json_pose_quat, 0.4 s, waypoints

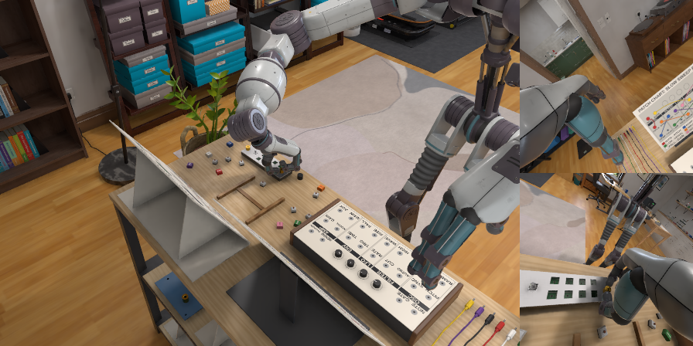R 595 -191 23, 0 -1 -100, -96 29 0, 4, tips 24 39 133, 27 73 136, 9 54 93. L 771 488 482, 0 0 -100, -100 0 0, 119, tips 22 14 152, 30 -130 154, 6 -130 154. Base. Camera 1186 669 936, -38 -65 -66, -86 52 -1
{"right": {"position": [0.595, -0.191, 0.023], "rotation": [0.003, 0.594, -0.804, 0.002], "gripper": 0.004, "thumb": [0.024, 0.039, 0.133], "index": [0.027, 0.073, 0.136], "middle": [0.009, 0.054, 0.093]}, "left": {"position": [0.771, 0.488, 0.482], "rotation": [0.001, 0.707, -0.707, 0.000], "gripper": 0.119, "thumb": [0.022, 0.014, 0.152], "index": [0.030, -0.130, 0.154], "middle": [0.006, -0.130, 0.154]}, "base": [0.000, 0.000, 0.000]}

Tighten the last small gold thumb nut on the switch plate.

{"right": {"position": [0.597, -0.193, 0.023], "rotation": [0.000, 0.274, -0.962, 0.002], "gripper": 0.000, "thumb": [0.025, 0.047, 0.130], "index": [0.028, 0.068, 0.133], "middle": [0.009, 0.053, 0.086]}, "left": {"position": [0.771, 0.487, 0.483]}}
